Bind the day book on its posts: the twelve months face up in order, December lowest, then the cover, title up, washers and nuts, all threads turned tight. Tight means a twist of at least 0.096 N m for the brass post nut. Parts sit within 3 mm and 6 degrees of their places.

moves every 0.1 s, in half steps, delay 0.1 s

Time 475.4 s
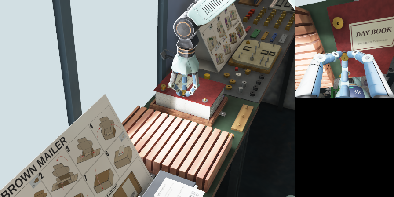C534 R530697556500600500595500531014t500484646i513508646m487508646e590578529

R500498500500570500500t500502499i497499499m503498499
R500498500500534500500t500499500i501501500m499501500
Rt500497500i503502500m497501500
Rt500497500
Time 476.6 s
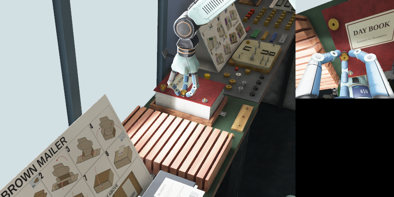C534 R530697556499600500592501540024t500480647i517510647m483510647e590578529

R500500500500392500500
R500500500500392500500
R500500500500394500500
R500502500500392500500
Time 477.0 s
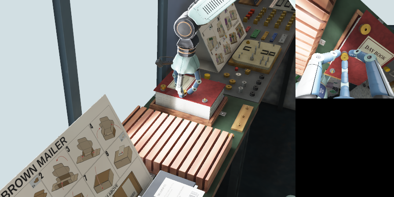C534 R530697556499600500533500594024t500479647i517510647m483510647e590577529

R500502500500392500500
R500500500500392500500
R500500500500392500500
R500500500500392500500
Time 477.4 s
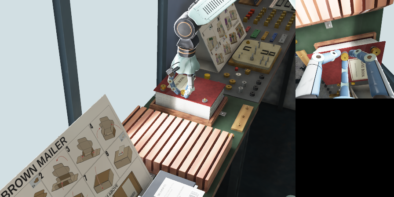C534 R530697555499600500454500589024t500479647i517510647m483510647e590577529

R500500500500392500500
R500500500500394500500
R500500500500392500500
R500500500500392500500
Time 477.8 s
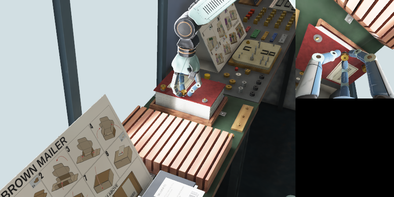C534 R530697555499600500404499527024t500479647i517510647m483510647e590577529

R500500500500392500500
R500500500500392500500
R500500500500392500500
R500500500500392500500
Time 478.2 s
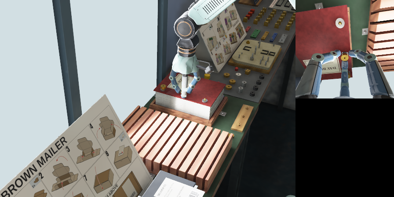C534 R530697555499600499415499448024t500479647i517510647m483510647e590578529

R500500500500392500500
R500500500500392500500
R500500500501392501500
R500500500501392501500
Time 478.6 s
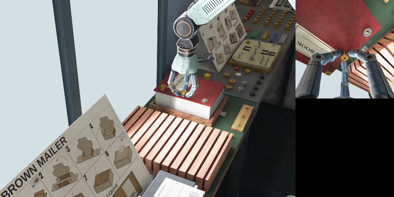C534 R530697555500600499481499402024t500479647i517510647m483510647e590578529

R500498500500392500500
R500500500500392500500
R500500500500398500500t500506500i495497500m504497500
R500500500500422500500
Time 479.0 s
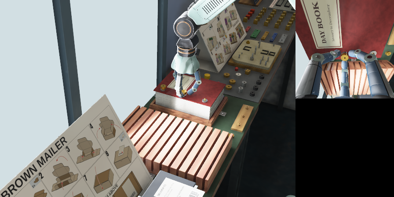C534 R530697555500600499559499419024t500480647i517510647m483510647e590578529

R500498500500452500500t500506500m505497500
R500498500500478500500t500501500m505498500
R500500500500494500500t500504498i496497498m505498498
Rt500508496i491494495m509496495
